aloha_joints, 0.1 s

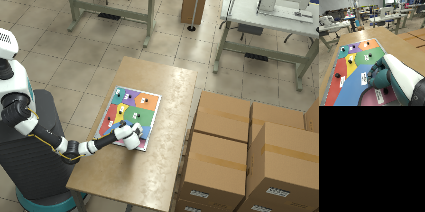R joints 34 20 85 67 -93 0, 538 -185 62, -32 59 -75, 89 45 -3, 4, tips 14 32 124, 16 58 125, 7 44 68, -9 40 61, -20 38 55. Torso joints 366. Base. Camera 303 -1129 1517, 25 57 -78, 95 -31 8
[0.585, 0.343, 1.488, 1.168, -1.624, 0.007, 0.04, 0.014, 0.032, 0.124, 0.016, 0.058, 0.125, 0.007, 0.044, 0.068, -0.009, 0.040, 0.061, -0.020, 0.038, 0.055, 0.366, 0.000, 0.000, 0.000]

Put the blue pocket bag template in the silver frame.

[0.589, 0.321, 1.459, 1.154, -1.643, -0.043, 0.00, 0.016, 0.045, 0.120, 0.018, 0.047, 0.121, 0.007, 0.044, 0.069, -0.010, 0.040, 0.061, -0.020, 0.039, 0.055, 0.366, 0.000, 0.000, 0.000]
